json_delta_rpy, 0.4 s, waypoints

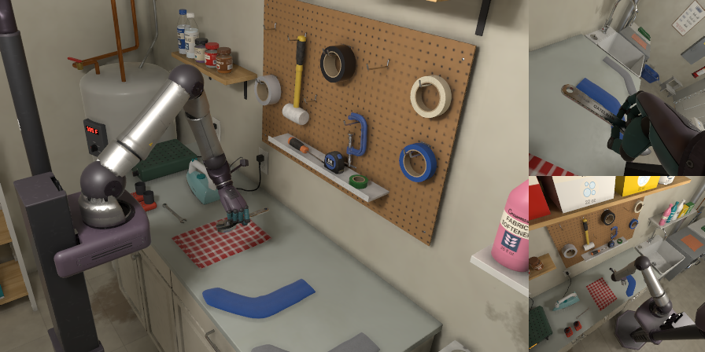R 493 11 219, 5 0 -100, 0 -100 0, 7, tips 18 31 106, 18 62 108, 6 45 63, -10 43 56, -22 42 51. Camera -234 -1140 1183, 51 70 -50, 82 -58 2

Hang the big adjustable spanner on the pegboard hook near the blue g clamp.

{"arm": {"position": {"x": 31.9, "y": -62.2, "z": 153.0}, "rotation": {"roll": -0.7, "pitch": -7.6, "yaw": -0.4}, "grip": 0.00, "thumb": {"thumb_x": 0.0, "thumb_y": 9.0, "thumb_z": -4.0}, "index": {"index_x": 1.9, "index_y": -11.5, "index_z": -5.7}, "middle": {"middle_x": 0.0, "middle_y": 0.0, "middle_z": -0.1}, "ring": {"ring_x": 0.1, "ring_y": -0.5, "ring_z": 0.0}, "little": {"little_x": 0.5, "little_y": -0.4, "little_z": -0.1}}}
